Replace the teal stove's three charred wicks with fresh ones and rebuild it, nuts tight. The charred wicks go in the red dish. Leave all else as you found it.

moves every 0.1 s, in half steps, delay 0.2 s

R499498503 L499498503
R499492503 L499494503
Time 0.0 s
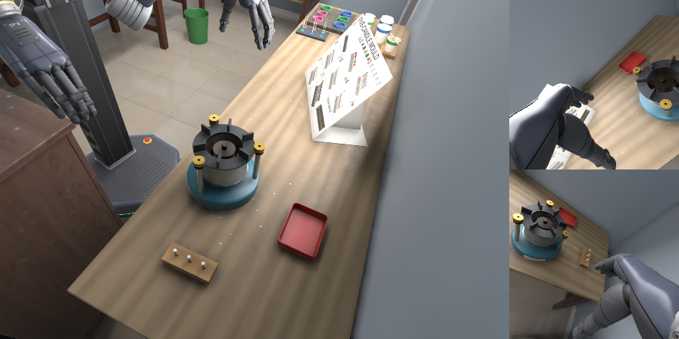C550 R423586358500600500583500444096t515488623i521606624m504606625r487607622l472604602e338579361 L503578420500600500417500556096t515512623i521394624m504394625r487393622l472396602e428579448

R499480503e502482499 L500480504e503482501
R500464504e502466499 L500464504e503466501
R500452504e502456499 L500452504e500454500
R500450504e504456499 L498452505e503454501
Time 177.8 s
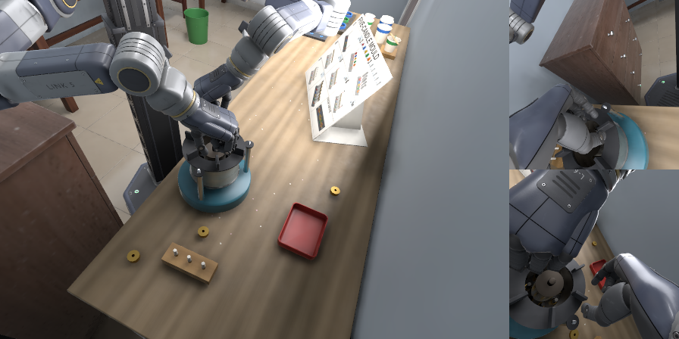C550 R493609353500600499598500520021t515522624i515572625m507543574r490540566l479539560e392572338 L487611383500600500598500519012t515472625i515433626m506457574r490460566l479461559e557570447

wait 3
R498498501
L499500503
R501496502
hold
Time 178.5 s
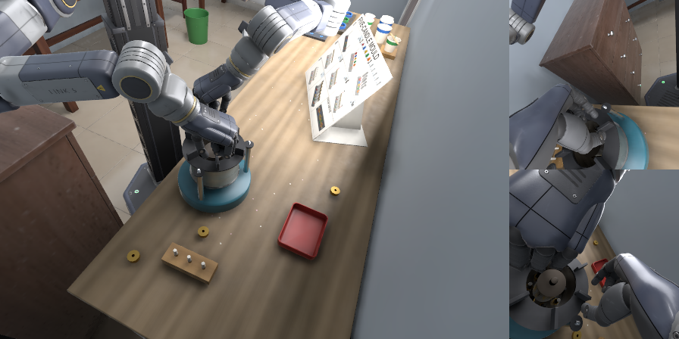C550 R493611353500600500598500520021t515522624i515572625m507543574r490540566l479539560e392573339 L487611383500600500598500519012t515472625i515433626m506457574r490460566l479461559e558570447

R499498503
hold
R498502501t500504500i500496500 L499502503
R498510501 L498510501
R499520503t500504500i500496500 L498518501
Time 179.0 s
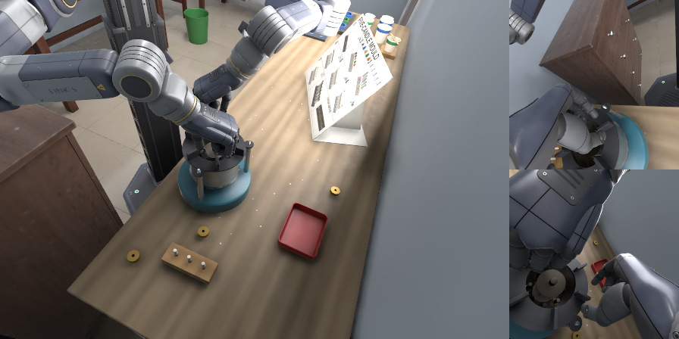C550 R493611353500600500598500520020t515522624i515572625m507543574r490540566l479539560e392573339 L487611383500600500598500519012t515472625i515433626m506457574r490460566l479461559e558570447

R499524503t500503500i500497500 L498524501500498500500
R498524501t500509498i501491498m500500498r500500498l500501498 L499524503
R498522501t500502500i500497500m499500500r500500499l501500500 L499522503
R499518503t501508498i501491498m500500499r500500498l500500499 L498516501
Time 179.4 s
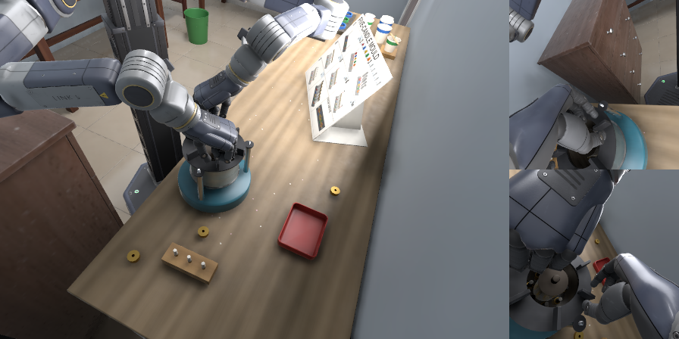C550 R493615353500600500598500520013t515527624i515567625m507543574r490540566l479539559e392575339 L487615383500600500598500520012t515472625i515433626m506457574r490460566l479461559e557572447

Rt500496501i499504501m500500501r500500501l500500501 L498508501
Rm500500501 L499502503
hold
hold
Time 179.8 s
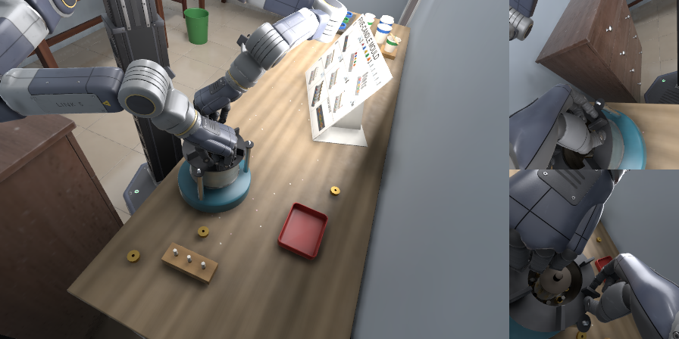C550 R493619353500600500598500520007t515531624i516563625m506543573r490540565l478539559e391578340 L487618383500600500598500520012t515472625i515433626m506457574r490460566l479461559e557575448

Rt500504500i500496500 Lt500495500i500506500
Rt500506500 Lt500494500
Ri501495500 Li500507500
Rt500504500i501495500 Lt500495500i501507500
Rt500504500i501495500 Lt500495500i501507500
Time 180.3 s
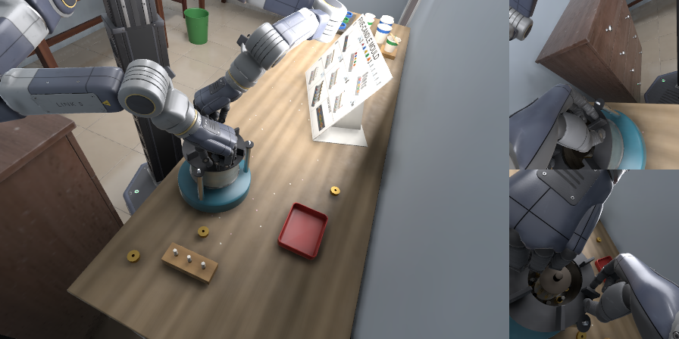C550 R493619353500600500598500520007t515531624i515563625m506543574r490540566l478539559e391578340 L487619383500600500598500520007t515469625i515438626m506457574r490460566l479461559e557575448

Rt500504500i500495500 Lt500495500i501507500
Rt500504500i500495500 Lt500495500
Rt500504500 Lt500499500i501505499
R498500501t500504500i500500499 Lt501491496i502511496m500500499r500500499l500500499
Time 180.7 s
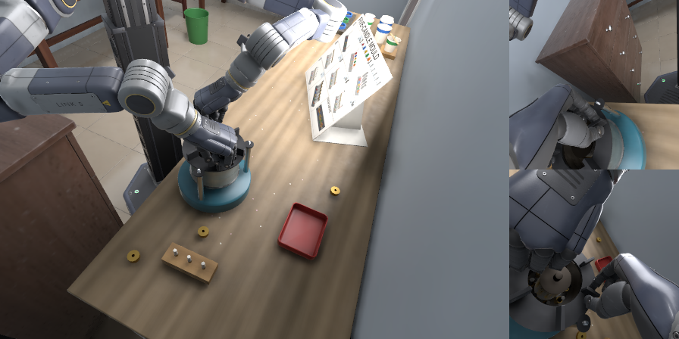C550 R493619353500600500598500520000t515536624i516557626m506543574r490540566l478539559e391578340 L487618383500600500598500520000t515463625i516444627m506457574r490460566l479461559e557575448

Rt500507498i501492497m500500499 Lt502482493i503518493m500500497r500500497l501500497
Rt501514494i503484493m500500497r500500497l501500497 Lt502477490i504523489
Rt502520491i504477490 Lt502478491m500500497r500500497l501499497
Rm500500497r500500497 Lm500500497r500500497
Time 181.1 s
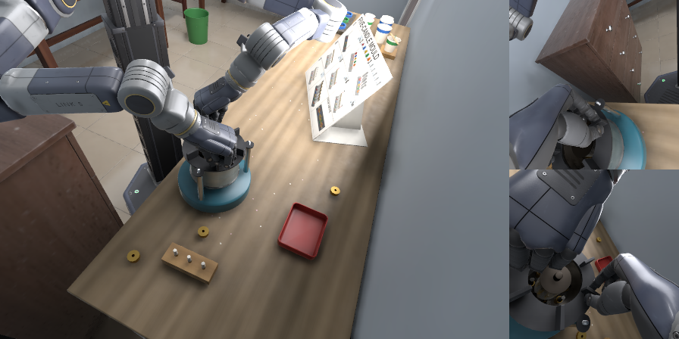C550 R493619353500600500598500520000t515539625i516556625m506543574r490540566l478539559e391578340 L487619383500600500598500520000t516462624i518446626m506457573r490460565l479461558e557575448

Rm500500497r500500497l501500498 Lm500500497r500500497l500500498
Ri503479491m500500497l501500498 Lm500500497r500500497l500500498
Rt501519492m500500497r500500497l500500498
Rm500500497r500500497l500500498 Lm500500497r500499497l500499498
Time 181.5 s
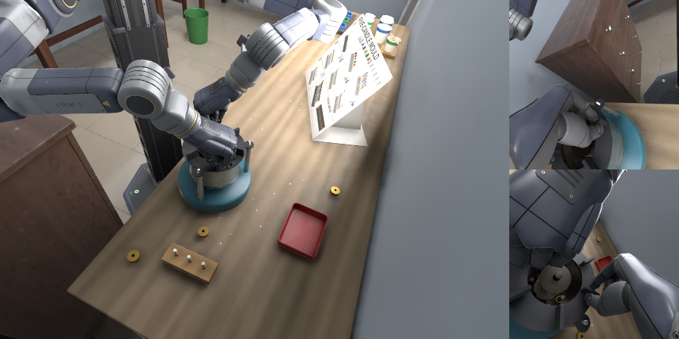C550 R493619353500600500598500520000t516539624i518555625m506544570r490540562l479539556e391578340 L487619383500600500598500520000t515462624i516447626m506457569r490460561l479460555e557575448

R499496503 L500496500
R499486503t502519492m500500497r500501498l500501498 L500484500m500500497l500499498e500488494
R499472503 L501472502500500500500m500499498r499499499e502478495
R501458502 L501460504
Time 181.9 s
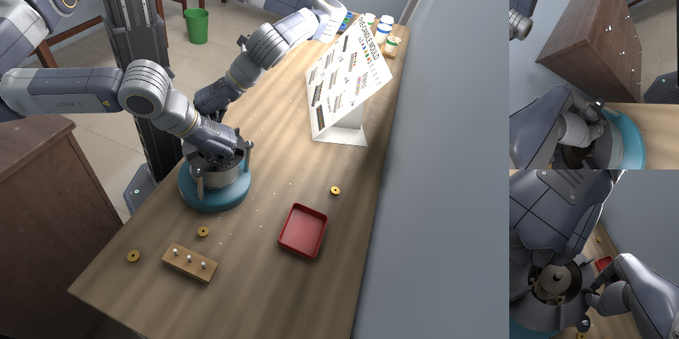C550 R493619353500600500598500520000t515539624i516554625m506544566r491540559l479539553e391578340 L487619383500600500598500520000t515462624i516447626m506456566r490459558l479459552e557575448

R506454504m500501498r499501499l500501499e514468492 L506454504
R526462511e531470492 L525462509i504522490m500499499r500499499l500499500
R546472518 L548472518
R565482524r500501499l500501499 L565482524
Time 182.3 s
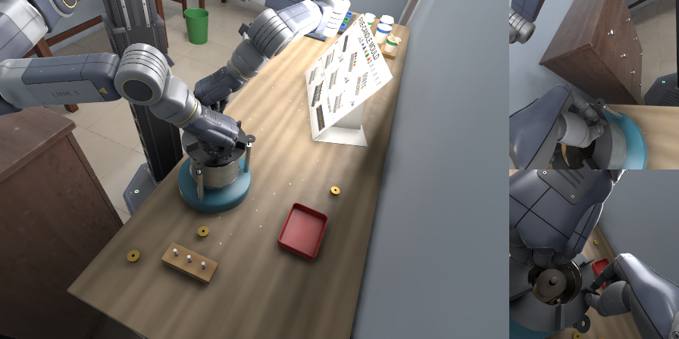C550 R493611353500600500598500520000t516539624i516554625m506544564r490541557l479541552e392573338 L488611383500600500598500520000t515462624i516447626m506456564r490459557l478459551e558570448

R577486528 L576488528e510502552
R581490531 L580490529e509496550
R580492529497500499500 L580492529e507498551
R579494527 L577494528e503500542
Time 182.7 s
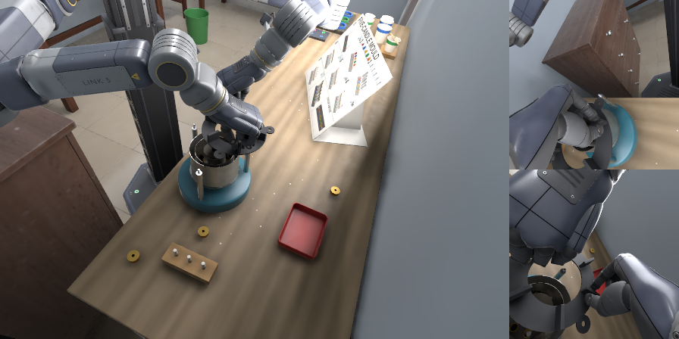C550 R507607357499600501598500520000t516539624i516554625m506545563r490542556l478542551e407569338 L501607388500600500598501520000t515462624i517447626m506455563r490458556l478458551e560570458

R577494528 L577496528e501500536
R576498528 L577498528e501500534
R572502525 L572502525e499500526
R563518523 L563516523e498508522
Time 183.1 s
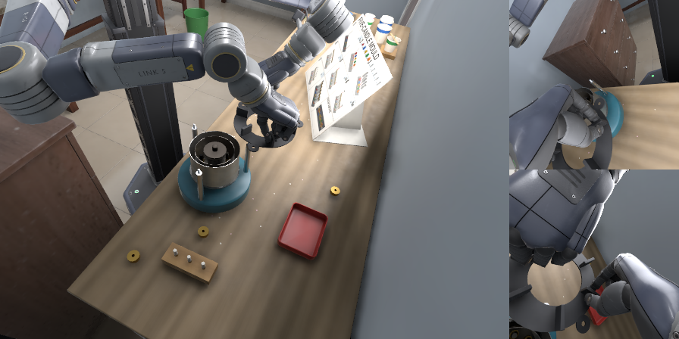C550 R525606363499600500598501520000t516539624i516554625m506545563r490542556l478542551e425566342 L519606394499600500598501520000t515462624i517447626m506455563r490458556l478458551e561570469

R552534518 L552536518t504478491r500499499e497516519
R540556514 L540556514e494526513
R530570510 L530570510e493532509
R520578507 L520578507e491534506
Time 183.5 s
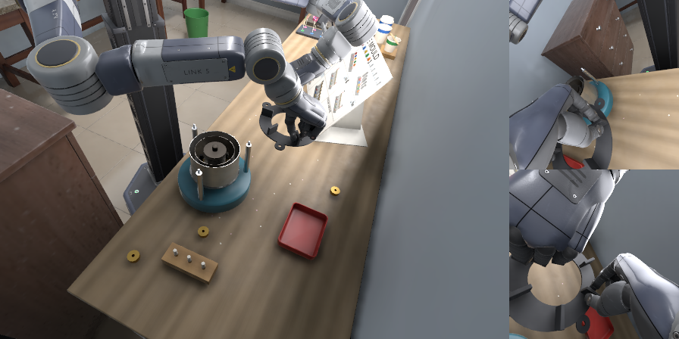C550 R540611368499600500598501520000t516539624i516554625m506545563r490542556l478542551e439567349 L534610399499600499598501520000t515462624i517447626m506455563r490458556l478458551e561572475

R513580506 L514580508e490538502
R507582506 L509582505e489536500
R504582505 L504582505e490534495
R501580504 L501578504e489534494
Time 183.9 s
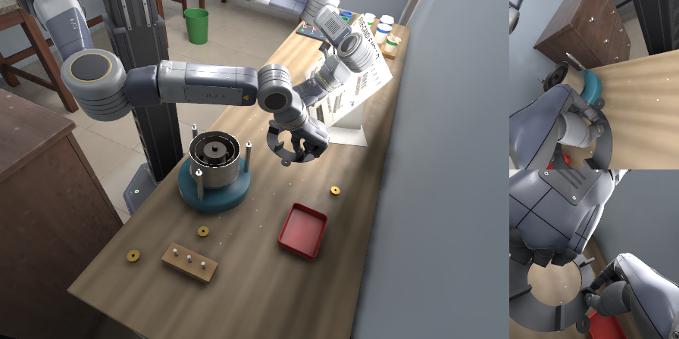C550 R546628370499600500598501520000t516539624i516554625m506545563r490542556l478542551e443575354 L540628400499600500598501520000t516462624i517447626m506455563r490457556l478458551e559580478

R499574503 L501574502e488534492
R498562501 L498562501e490528491
R498552501 L498550501e492522490
R496538501 L496538501e494516491
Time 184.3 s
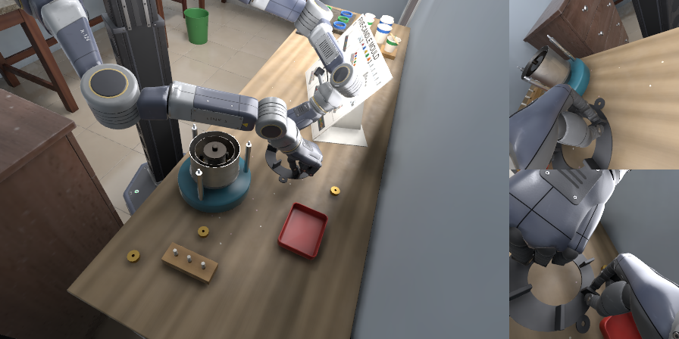C550 R547646371500600500598500520000t516539624i516554625m506545563r490542556l478542551e445584358 L541646401499600500598501520000t516462624i517447626m506455563r490457556l478458551e556588477

R496524501 L496526501
R496510501 L496512501
R496500501
hold
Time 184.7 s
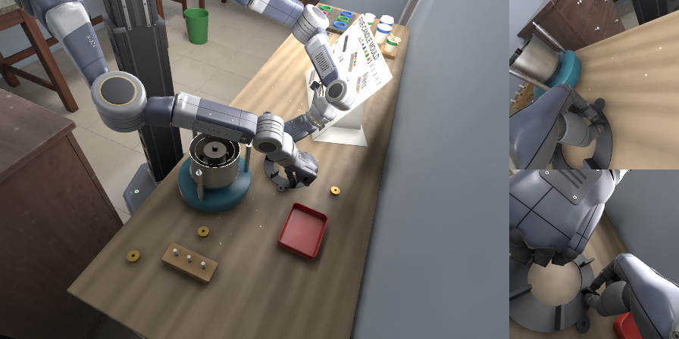C550 R547656371500600500598500520000t516539624i516554625m506545563r490542556l478542551e446589361 L541656401499600500598501520000t516462624i517447626m506455563r490457556l478458551e554592476

hold
L498496501
hold
R496496500 L497494499
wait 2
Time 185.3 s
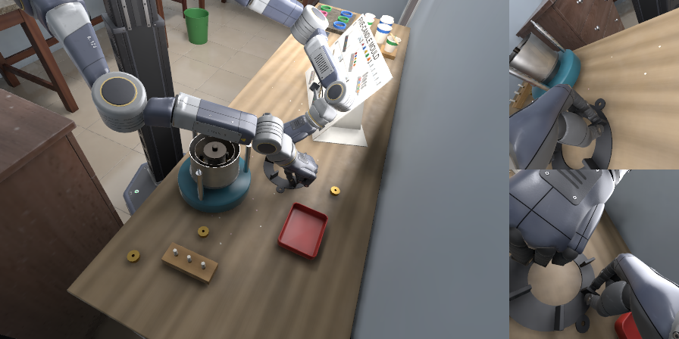C550 R547656371500600500598500520000t516539624i516554625m506545563r490542556l478542551e446589361 L541656401500600500598500520000t516462624i517447626m506455563r490457556l478458551e554592476

hold
R496498501t501510496i502490496 L496498501t502488496i502511496
Rt500501500i500499500 Lt499500500i500501500
Rt500499500i500502500 Lt500502500i500499500
Rt500498500i500503500 L498498501t500503500i499498500
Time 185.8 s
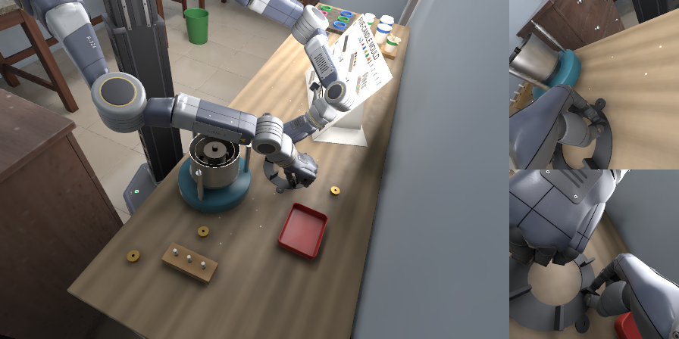C550 R547656370500600500598500520000t516538624i516554625m506545563r490542556l478542551e446589361 L541656401500600500598500520000t516462624i518446626m506455563r490457556l478458551e554592476

Rt500497500i499503500 Lt500503499i499497499
Rt500492500i499508500m500500502r500499502l500499501 L498496501t500507500i499491499m500501503r500501502l500501501
R496488501t500492500i499509500m500497504r500497503l501497503 L498488501t500508500i499489499m500500504r500503503l501502505
R496474501m500499507r500499506l500499504 L498476501i499492500m500501507r500502506l500501503
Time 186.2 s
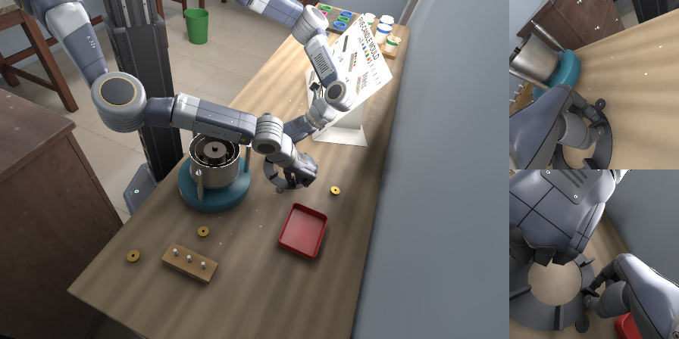C550 R547656370500600500598500520002t516535624i516558626m506545563r490542556l478542551e446589361 L541656401500600500598500520002t515466624i517443626m506455563r490457556l478458551e554592476

R498464501m500500504r500500504l500499503 L496466501t500502500m500500504r500501504l501502503
R496462501m500500502r500499503l501499505 L496462501m500502505l501502503
R496474501m500500502r500500502l501499504 L498474501m500501504r500500502
Rr500500502l501500503 Lr500500502
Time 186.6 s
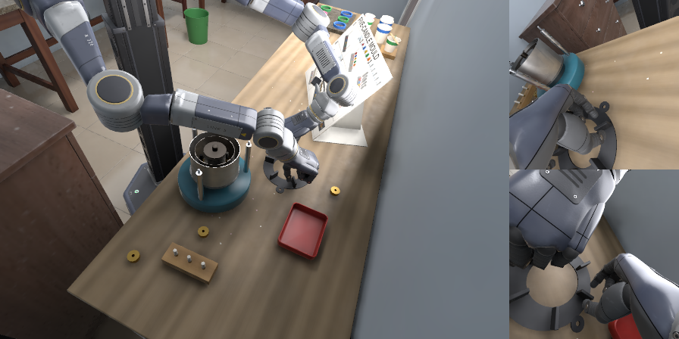C550 R547651371500600500598500520012t515528624i515566626m506543569r490540562l478540555e445587360 L541650401500600500598500520013t515473624i516434625m506456569r490460561l478461556e555590477

Rm500500502r500500502 Lm500500502r500500502l500500502
Rm500500502r500500502l500500501 Lm500499501r500500502
Rm500500502 Lr500500502
Rm500500502 Lr500500502l500499501
Rm500500502 Lm500500501
Rm500501502r500500501 L496500501
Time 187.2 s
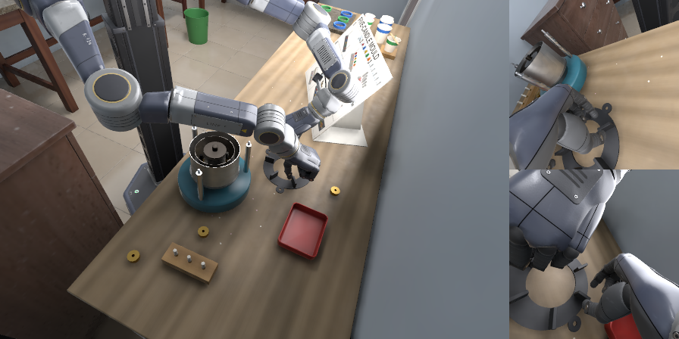C550 R547649371500600500598500520012t515528624i515566626m507543572r490540565l479539559e445586359 L541648401500600500598500520013t515473624i516434626m506456574r490460565l479461559e555589477

hold
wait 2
Lt499502500i499497500
Lt499516502i499480500m499497509r500500504l501501501
Lt499538498i500460494m497473534r498491529l501501514
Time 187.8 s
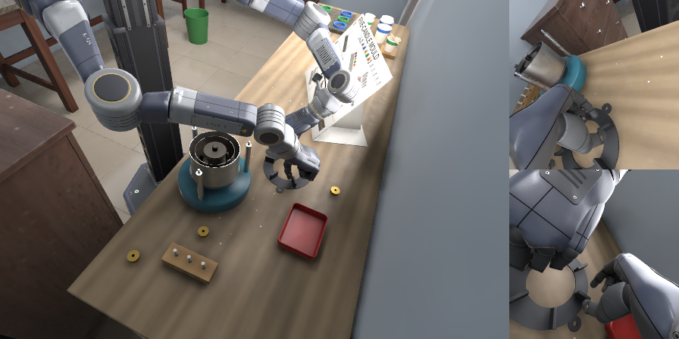C550 R547649371500600500598500520012t515528624i515566626m507544574r490540566l479539559e445586359 L541649401500600500598500520013t515473624i516433626m507456574r490460566l478461560e555590477

Lt500552488i501449485m496436538r495457547l497480540
Lt500545481i505462485m497422520r494423535l492437538
Lt500527484i506477487m501446500r498423507l489417506
Lt500511491m502474492r502454490l493443487
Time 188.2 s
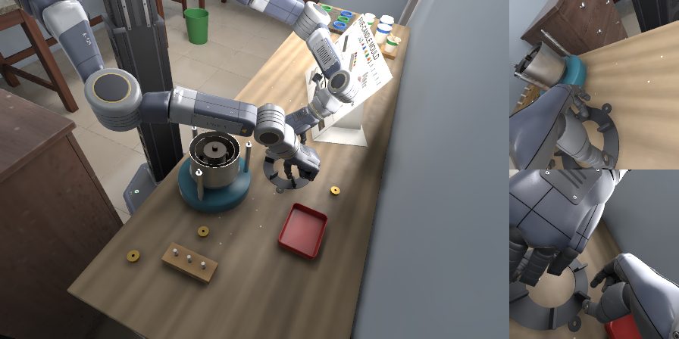C550 R547649371500600500598500520012t515528624i515566626m507544574r490540566l479539559e445586359 L541649401500600500598500520096t515519620i516385616m503412616r486435610l477452593e555590477

Lt501505495m501491495r503482491l500478485
Lr502494496l501492491
Rt499498501i500504500 Lm500498499l500494493
Rt499483502i500520499m499503509r500500504l500500501 L496498500
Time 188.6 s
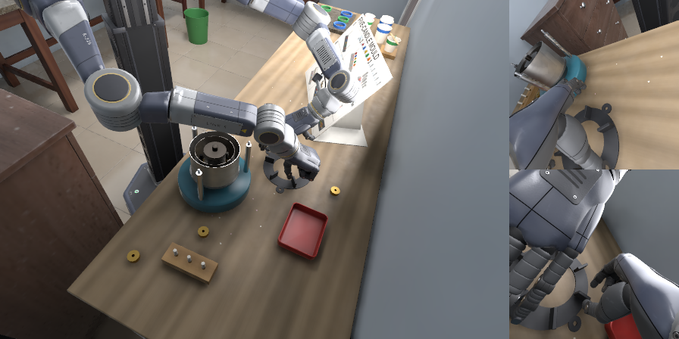C550 R547649371500600500598500520012t515528624i515566626m507544574r490540566l479539559e445586359 L541648401500600500598500520096t515537607i521370607m504371609r487371605l470380589e555590477

Rt499462498i499543493m497527534r498510529l501500515
Rt500448487i501552484m496564538r496545547l497520540
Rt500455481i503540483m497577520r495580534l492562538 L498498501
Ri504521488m500554500r498576507l489582506
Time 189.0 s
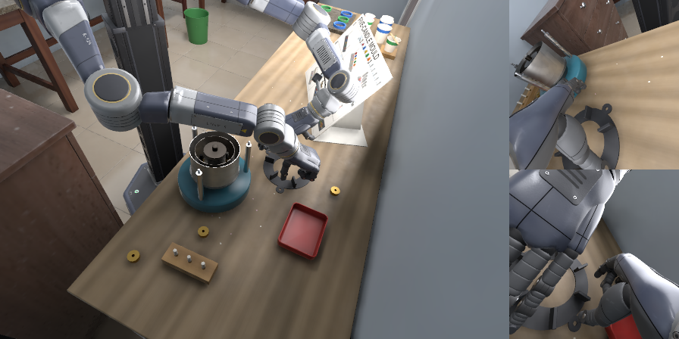C550 R547649371500600500598500520064t514500625i515599622m504558601r489543587l480538570e445586359 L541648401500600500598500520096t515536606i521370607m504369608r488370604l469375583e555590477

Rt500490491i505508495m502526493r502545490l492560484
Rm501510495r502517491l499526481
Rl501508492
R496484500 Lt500499501i500501501r500504503l501503504
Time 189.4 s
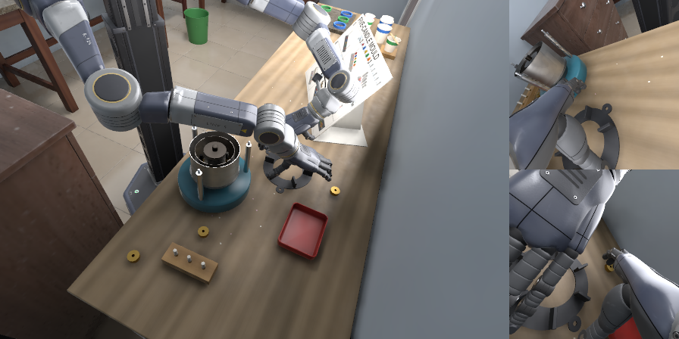C550 R547649371500600500598500520096t515464607i520630607m504627610r487627607l468620589e445586359 L541648401500600500598500520096t515536606i521370607m504369608r488370604l469375583e555590477

R491456499e497476486 Lt500495504i500503502m500502501
R484432498500498500500e486464475 Lt500498502i500501501m500501501r500503503
R473418496e479462469 Lt500494504i500503502m500503501
R458418491500498500500e464464463 Lt500499501i500502502m500503503
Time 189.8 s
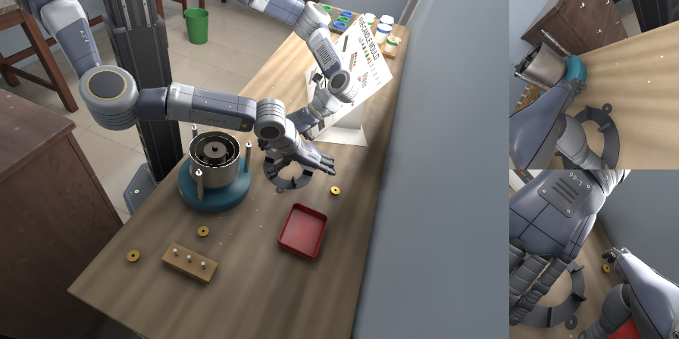C550 R546642370500600499598500520096t515464607i521630607m504631608r487631604l469625584e444583357 L541648401500600500598500520096t515534609i521372608m504370609r488373607l470377586e555589477

R444422488 Lt500498501i500502501m500501501
R428430485500498500500 L496486501t500493505i500505503m500502502
R416438483 L496466500500502500500t500499500i500501500m500501500e509480494
R408448480503496501500 L492444497500504500500t500495503i500502502m500502501e513468490
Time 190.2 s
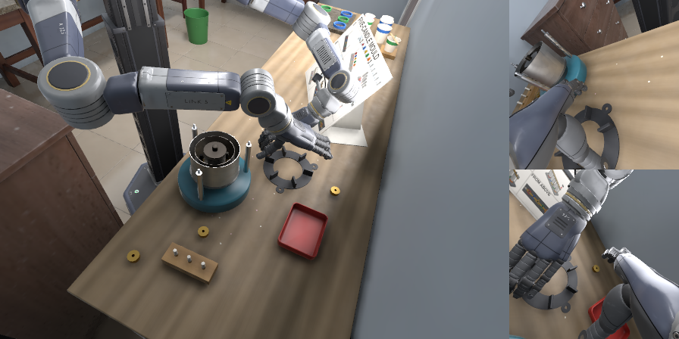C550 R536625368500600499598500522096t515464607i521630607m504631608r487631604l469625584e436575349 L541648401500600500598500520096t515531611i521375610m504373611r488373608l470378587e555590477

R403456478 L487424494500508500500t500505497i500498499m500500501
R399464477501496502500e409492476 L476416488500510500500
R397472478e407496483 L467414481500512500500i500498499
R397478478500496500500e404502490 L455420473502512499500
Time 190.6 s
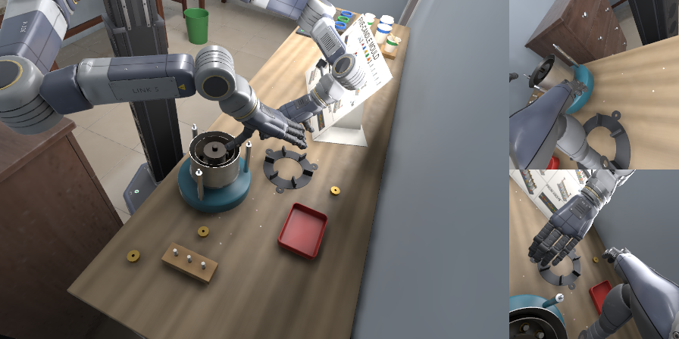C550 R516615363500600500597500524096t515464607i521630607m504631608r487631604l469625584e418572341 L539635400499600500599501516096t515529612i521376611m504374612r488373608l470378587e558584476

R394482477e400506498 L443430464502514499500
R394484477503496501500e403506506 L433442460500514500500
R394488477e404510514 L425454456500514500500
R396492476501498502500e406514522 L422464453500514500500
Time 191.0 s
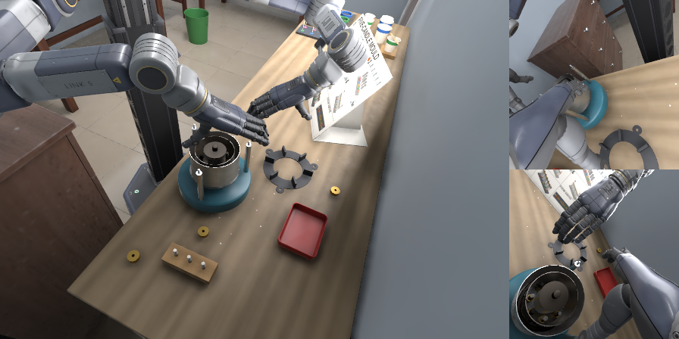C550 R494610358501600499597500526096t515464607i521630607m504631608r487631604l469625584e396572338 L529618393500600500600500506096t515532610i521374610m504374612r488373608l470378587e560576468

R396494476500496500500e407514530 L420474450498514501500
R394496477e406516539 L418484449498512501500
R394498477501498502500e412518545 L418492450500512500500
R397498478501498502500e418514549 L422496453500512500500
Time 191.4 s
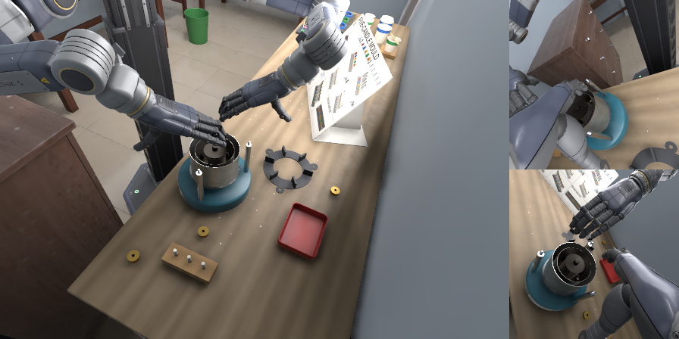C550 R471609353501600499596500528096t515464607i521630607m504631608r487631604l469625584e374575343 L512611382500600500600500495096t515532610i521374610m504374612r488373608l470378587e559571452

R399502477501496502500e424514553 L429502457500510500500
R406506479 L440510463498508501500
R416508483 L452518471498506501500
R433514488500498500500 L470526484
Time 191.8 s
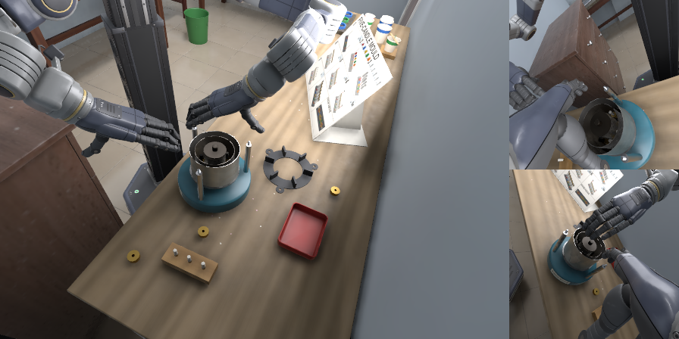C550 R448609347500600500595500530096t515464607i521630607m504631608r487631604l469625584e355578354 L495611371500600501599500487096t515532610i521374610m504374612r488373608l470378587e552570435

R451520491 L487532494498502501500e491508488
R473520496 L496526501e497508497
R489510500 L501512502
L501502502500500500500
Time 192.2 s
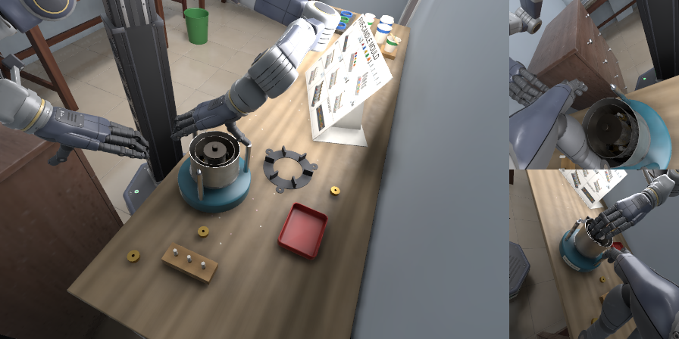C550 R435613344501600500595499531096t515464607i521630607m504631608r487631604l469625584e345583365 L489617368500600500599500484096t515532610i521374610m504374612r488373608l470378587e548572428

R501498502
hold
hold
L501498504
R504500505 L504498505
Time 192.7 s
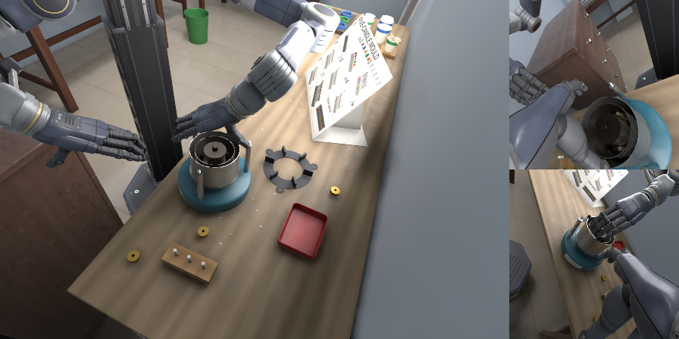C550 R434613344500600500595500531096t515464607i521630607m504631608r487631604l469625584e345584366 L489618368500600500599500484096t515532610i521374610m504374612r488373608l470378587e548573428

hold
hold
R501498502 L501500504
hold
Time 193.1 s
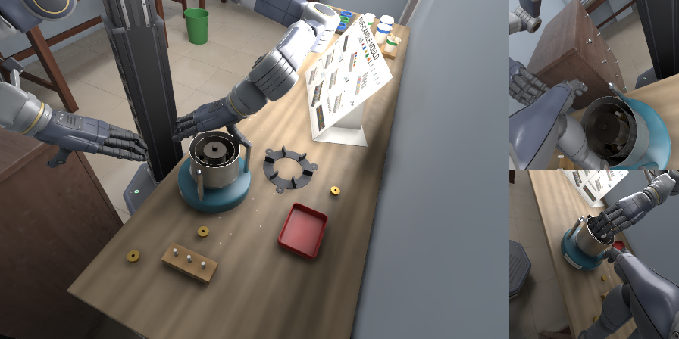C550 R435613344500600500595500531096t515464607i521630607m504631608r487631604l469625584e345584366 L490618368500600500599500484096t515532610i521374610m504374612r488373608l470378587e548573428

hold
L501510504
L501522504
L503530503
L501530502
L501526502
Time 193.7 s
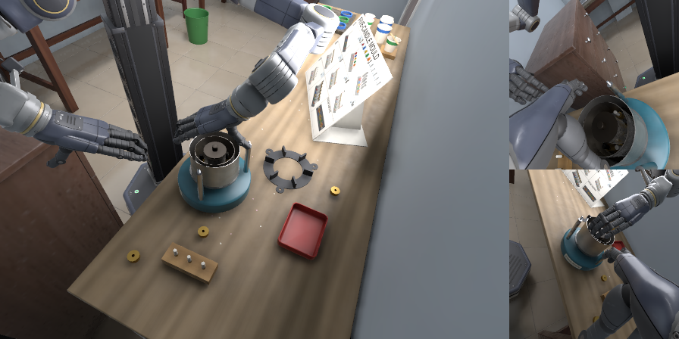C550 R435613344500600500595500531096t515464607i521630607m504631608r487631604l469625584e345584366 L490621368500600500599500484096t515532610i521374610m504374612r488373608l470378587e548574429

L501522504
L500512504
hold
hold
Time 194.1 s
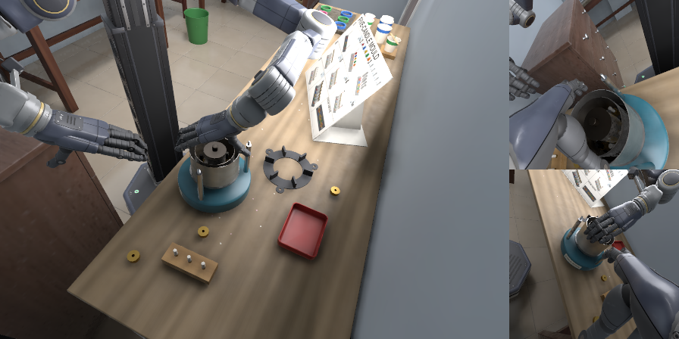C550 R435613344500600500595500531096t515464607i521630607m504631608r487631604l469625584e345584366 L490627368500600500599500484096t515532610i521374610m504374612r488373608l470378587e547578429

hold
Lt500495504i500505504m500505504r500505504l502505505
hold
Li500505504m500506504r500505504l501504504
L501500502t500501500i500505504m500505504r500505504l500503503
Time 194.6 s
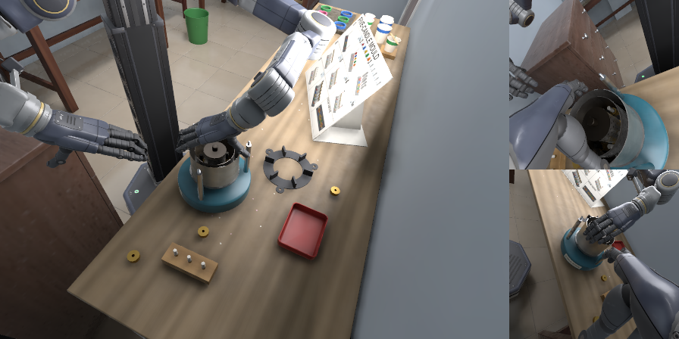C550 R435613344500600500595500531096t515464607i521630607m504631608r487631604l469625584e345584366 L490627368500600500599500484096t515530612i521377613m504376614r488376610l471381590e547578429

Lt500504497i500505503m500505503r500505504l500503503
Lt500504497i500506504m500505504r500505504l500504504
Li500501500m500505503r500506504l500505504
Lm500505503r500506504l500505504
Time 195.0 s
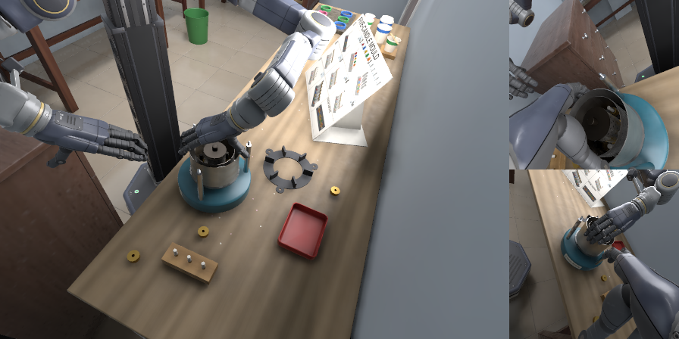C550 R435613344500600500595500531096t515464607i521630607m504631608r487631604l469625584e345584366 L490627368500600500599500484096t515531612i521383617m504383619r488382616l472385594e547578429

Lm500506503r500507503l500504503
Lt500496502i500502501m500501500r500503501l500503502
Lt500491505i500506503m500503500
Lt500485508i500509504m500505500
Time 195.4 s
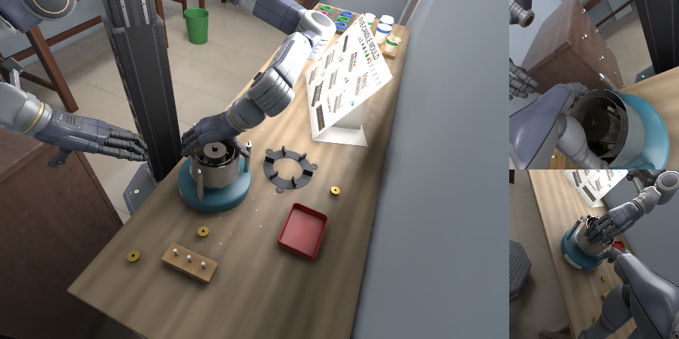C550 R435613344500600500595500531096t515464607i521630607m504631608r487631604l469625584e345584366 L490627368500600500599500484096t515532611i521383617m504387622r488390620l472391599e547578429

Lt500485507i500510504m500507501
Lt500488505i500513505m500511503r500501501l500502501
Lt500487505i499514506m500512504r500504502l500504503
Lt500488504i499515506
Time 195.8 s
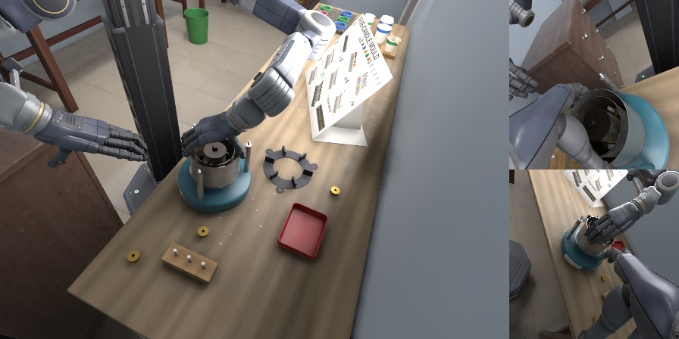C550 R435613344500600500595500531096t515464607i521630607m504631608r487631604l469625584e345584366 L490627368500600500599500484096t515522617i521385618m504387621r488390620l472392600e547578429

Lt499488504m500512503r500504501
hold
hold
Rt500506506i500491507m500492507r500493506l502494507 L501486504t497489503i500516506m501513502e500488496
Rt500512510i500486511m500488510r500488510l503491510 L501470504e502480495
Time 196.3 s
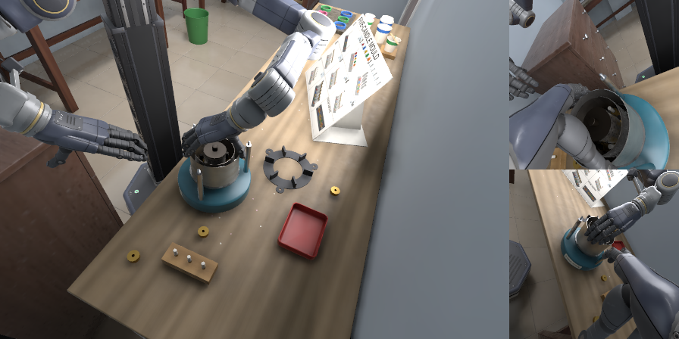C550 R435613344500600500595500531096t515464607i521630607m504631608r487631604l469625584e345584366 L490627368500600500599501484096t516522618i521385619m504387623r488392621l472396603e547578429

Rt500512509i500487510m500488510r500488509l502490510 L501448502t496491502i499517506e505472496
R504496505500498500500t500509505i500494504m500495504r500495504l501495504 L500430504e504466494
R518484512500488500500i500496502m500495503r500496503l500496504 L500420504e504460494
R535476518500478500500t500502502i500499501m500499501r500497503e531476458 L500422504e503462492
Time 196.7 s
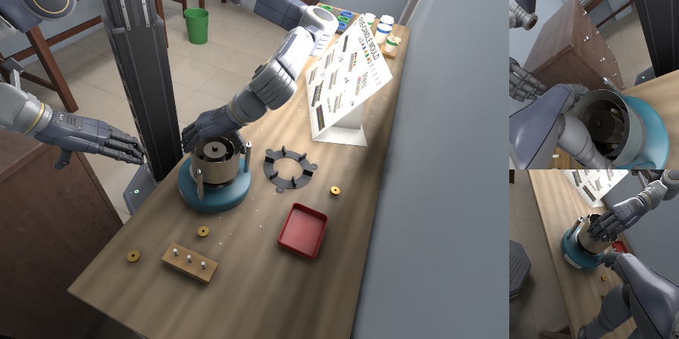C550 R435614344500600500595500531096t515474615i521618617m504620617r487620613l472616593e345584366 L490621368500600500599500484096t516522618i522385619m504387623r488392621l472396603e548574429

R550478523500470500500t500496498i500496502m500497501r500497502 L503434507500502500500e500472496
R560486528498466501500t500494496i500499501m500498501 L507448517e507474506
R563492529498462501500t500501500 L517464538500502500500t496491502
R561494530500462500500t500506503i500498501m500499500 L526476561500504500500
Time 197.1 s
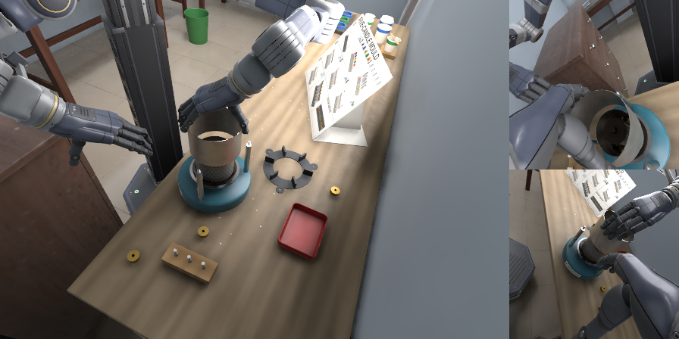C550 R441610347500600500589500545096t515478618i521614620m504616620r487616617l472612597e351580358 L490605369500600500599500484096t516522618i522385619m504388623r488392621l472396603e549567428

R557494529500462500500t500512505i500493502m500497501 L532490582500506500500
R556496527500462500500t500501500i500501499m501500500 L537500593500506500500e534514577
R553498526500464500500t500501500i500500499m500499500 L540510596501506502500t496492502r501504501e531516585
R553500526500464500500t500496499i500504499m500502500 L539520594501506502500e526518589
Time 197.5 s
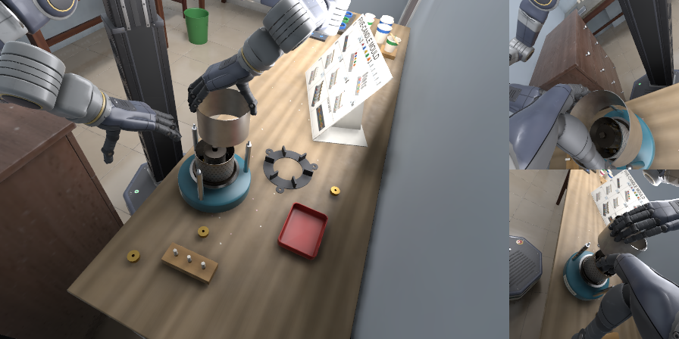C550 R455609353500600500573500569096t515482619i521610621m504613621r487615617l472612597e366578347 L495600380500600500598500481096t515522617i522385619m504388623r488392621l472396603e554566438

R553500524500462500500m500501500e582490474 L535532589500506500500
R553500524500462500500e584486480 L533544584502508499500
R553502524500462500500e587486485 L531560574502508499500
R555506526499462498500e589490491 L524574561500508500500
